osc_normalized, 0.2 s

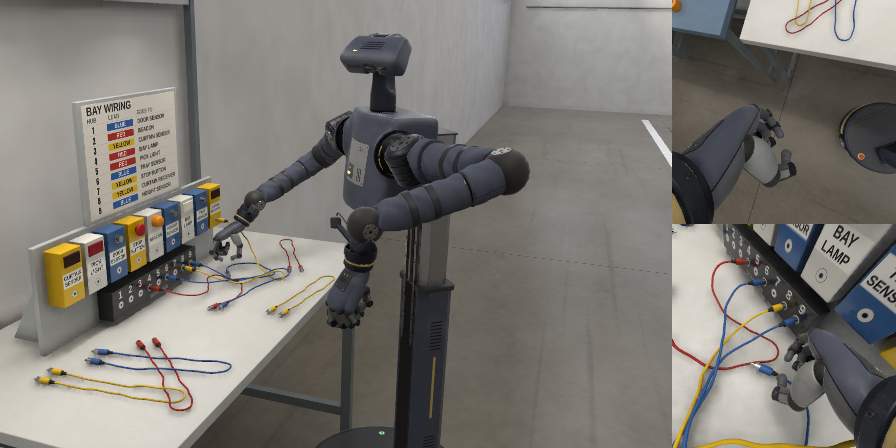R 414 -387 40, 2 25 -97, 100 -9 0, 11, tips 17 28 106, 18 66 108, 7 44 74, -10 40 67, -21 39 60. L 310 492 210, -49 -21 -84, -84 -12 52, 11, tips 17 -29 107, 18 -65 107, 7 -44 74, -10 -41 66, -21 -39 59. Base. Camera 797 1677 803, -33 -90 -29, -94 34 2

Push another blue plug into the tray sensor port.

[0.002, 0.031, -0.069, 0.000, 0.000, 0.014, 0.77, 0.000, 0.000, 0.000, 0.000, 0.000, 0.000, 0.000, 0.000, 0.000, 0.000, 0.000, 0.000, 0.000, 0.000, 0.000, 0.000, 0.000, 0.000, 0.000, 0.000, 0.000, 0.78, 0.000, 0.000, 0.000, 0.000, 0.000, 0.000, 0.000, 0.000, 0.000, 0.000, 0.000, 0.000, 0.000, 0.000, 0.000, 0.000, 0.000, 0.000]
